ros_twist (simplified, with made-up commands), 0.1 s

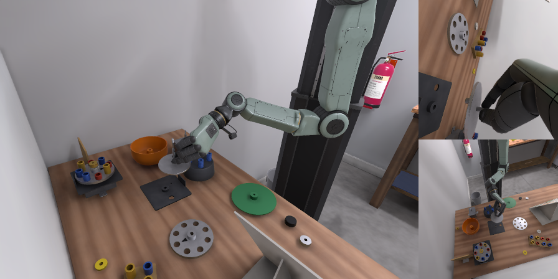R 447 -312 1003, 48 -68 -55, 83 55 5, 0, tips 19 46 148, 22 66 150, 8 54 76, -14 52 67. Base. Camera 885 104 1401, -73 -49 -48, -57 82 3

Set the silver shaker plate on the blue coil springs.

twist: {linear: {x: -0.192, y: -0.009, z: 0.007}, angular: {x: 0.04, y: -0.10, z: -0.08}}
gripper: {position: 0.000}
thumb: {thumb_x: 0.000, thumb_y: 0.000, thumb_z: 0.000}
index: {index_x: 0.000, index_y: 0.000, index_z: 0.000}
middle: {middle_x: 0.000, middle_y: 0.000, middle_z: 0.000}
ring: {ring_x: 0.000, ring_y: 0.000, ring_z: 0.000}
cmd_vel: {linear: {x: 0.000, y: 0.000}, angular: {z: 0.00}}
